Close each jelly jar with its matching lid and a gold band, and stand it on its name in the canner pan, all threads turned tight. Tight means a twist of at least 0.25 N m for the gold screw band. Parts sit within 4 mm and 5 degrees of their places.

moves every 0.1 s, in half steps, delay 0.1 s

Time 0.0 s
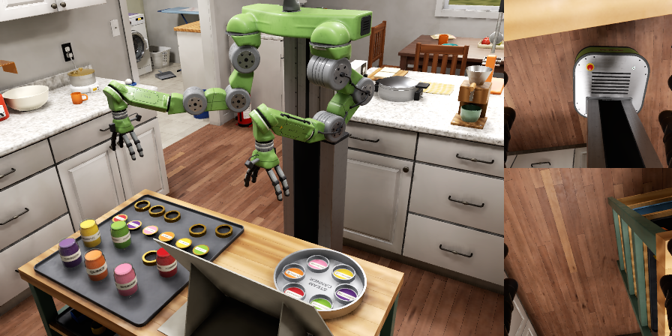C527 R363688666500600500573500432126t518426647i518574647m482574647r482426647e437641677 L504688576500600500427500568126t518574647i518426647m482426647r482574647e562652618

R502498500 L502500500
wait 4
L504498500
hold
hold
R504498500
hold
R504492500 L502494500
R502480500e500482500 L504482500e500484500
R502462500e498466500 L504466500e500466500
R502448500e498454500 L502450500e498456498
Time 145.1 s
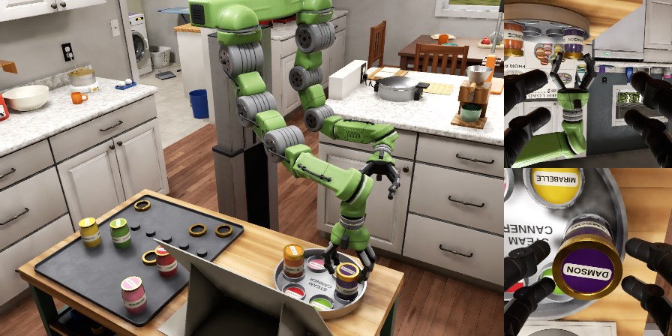C527 R555696478500600500586500448061t519462646i518538646m482539646r482461646e518633546 L591680551470534411595500468068t519542647i518458647m482459647r482542647e560662666

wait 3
R500496502
hold
R498496504
R498496504
R498480504500498500500
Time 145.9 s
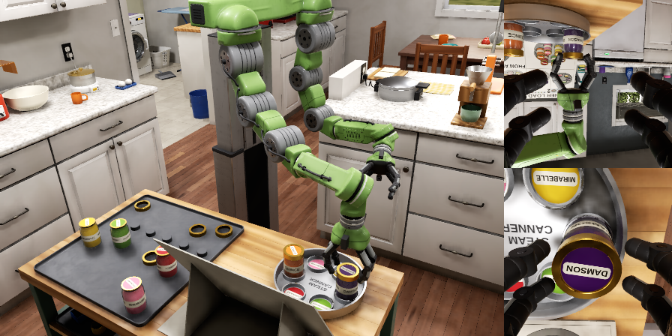C527 R555696478500600500586500448060t519462646i518538646m482539646r482461646e518633546 L591680551470534411595500468068t519542647i518458647m482459647r482542647e560662666

R494454504500496500500
R467448513500490500500
R429460527500482500500
R398480537500476500500
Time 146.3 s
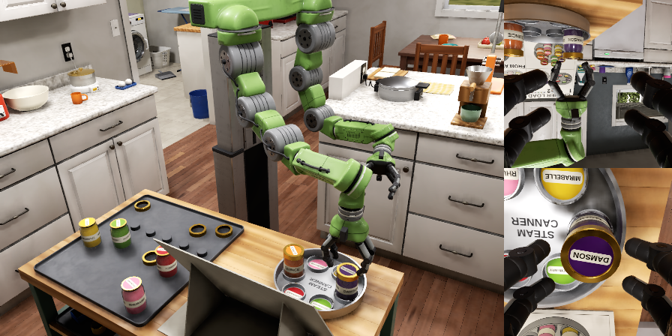C527 R551688479500600500588500453060t519462646i518538646m482539646r482461646e514634549 L591680551470534411595500468068t519542647i518458647m482459647r482542647e560662666

R384490539502474500500
R382498541502474502500
R382500539502474502500
R384502541502474502500
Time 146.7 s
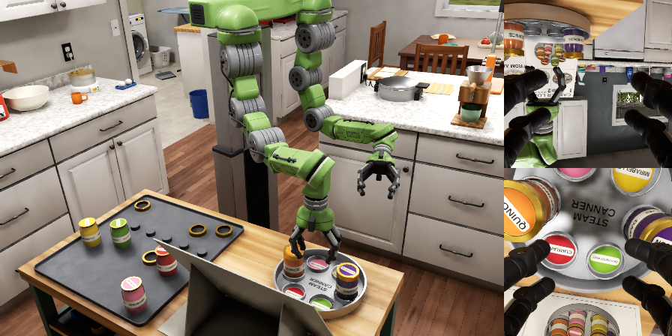C527 R531686486501600499594499467060t519462646i518538646m482539646r482461646e504639557 L591680551470534411595500468068t519542647i518458647m482459647r482542647e560662666

R386500543502476502500
R388500549502476502500e455500556 Le500502498
R387500555502474502500e461496560 Le500504498
R389500561502474502500e465496562 Le500504498
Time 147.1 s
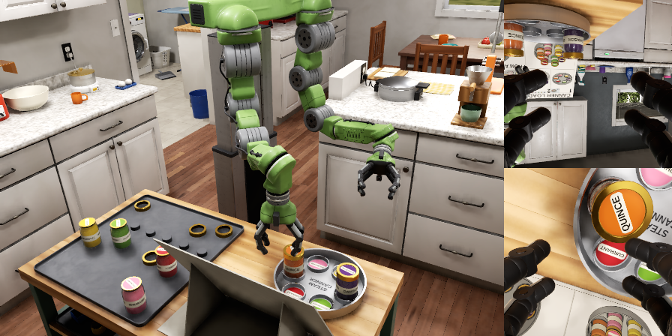C527 R508686494501600499599499484060t519462646i518538646m482539646r482461646e494641569 L591680551470534411595500468068t519542647i518458647m482459647r482542647e561662666

R393500565502474502500
R399500569502476502500
R402500576502476502500
R408500584500474502500
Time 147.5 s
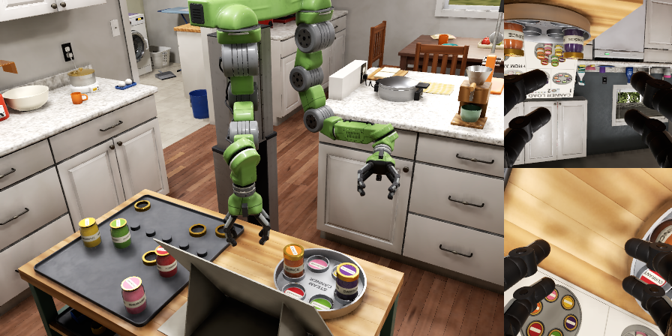C527 R484686508501600500600499504060t519462646i518538646m482539646r482461646e487640586 L591680551470534411595500468068t519542647i518458647m482459647r482542647e561662666

R414500590500474502500
R420500594502474502500
R421500599502474502500e515496567
R425500601502474502500e523504561 Le500498500
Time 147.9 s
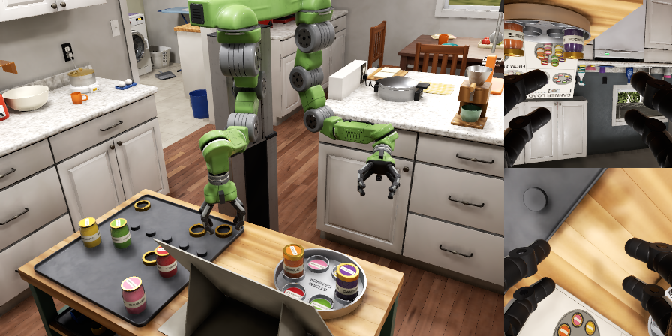C527 R467686526501600499597499522060t519462646i518538646m482539646r482461646e488639601 L591680551470534411595500468068t519542647i518458647m482459647r482542647e561663666

R427502601502476502500e530508553
R429508601502476502500e534504542
R431520601504474502500e539510532 Le500498500
R442542589504474502500e535526520 Le500492500
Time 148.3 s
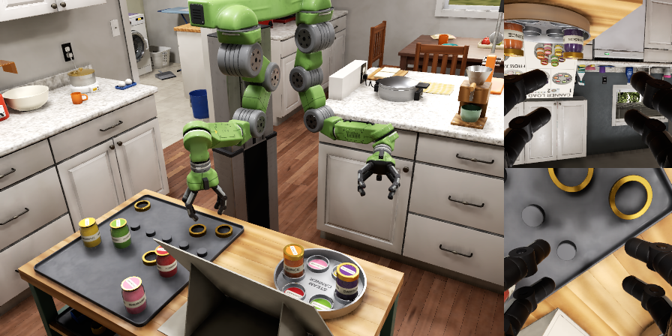C527 R453687546501600499592500539060t519462646i518538646m482539646r482461646e495641610 L591680551470534411595500468068t519542647i518458647m482459647r482542647e561663666

R453572570502476502500e530538511 Le500492500
R470588545502478502500
R485580523502484502500
R494554510502490502500
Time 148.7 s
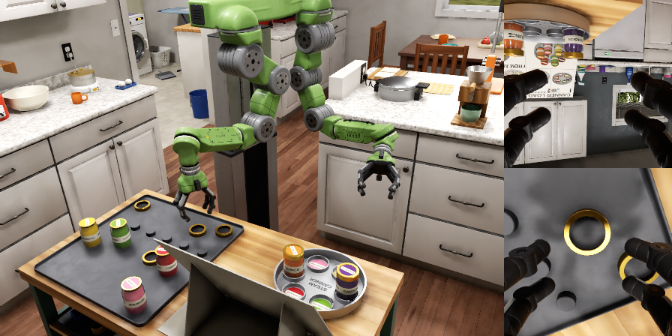C527 R445701558501600500584500553060t519462646i518538646m482539646r482461646e500648611 L591680551470534411595500468068t519542647i518458647m482459647r482542647e561662666

R498526504
hold
hold
R500502502
